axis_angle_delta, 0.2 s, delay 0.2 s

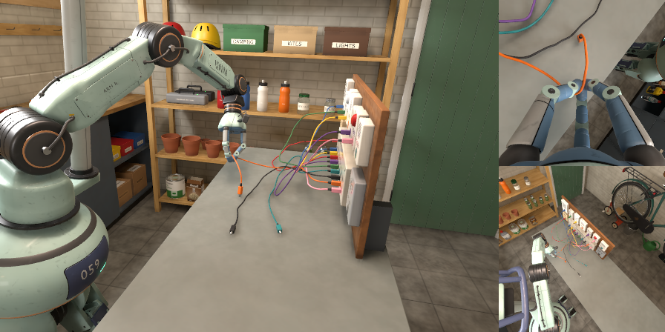R 291 456 95, 11 -48 -87, -97 -23 1, 0, tips 0 -6 147, 5 4 148, -6 3 147. Base. Camera 563 -560 477, -19 91 -36, 98 21 3

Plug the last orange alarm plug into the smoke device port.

position: 0.2 1.7 -2.6; rotation: 0.45 0.05 0.89 3.1; thumb: 0.0 1.0 -0.5; index: -1.3 -0.8 -0.8; middle: 1.3 -0.8 -0.9
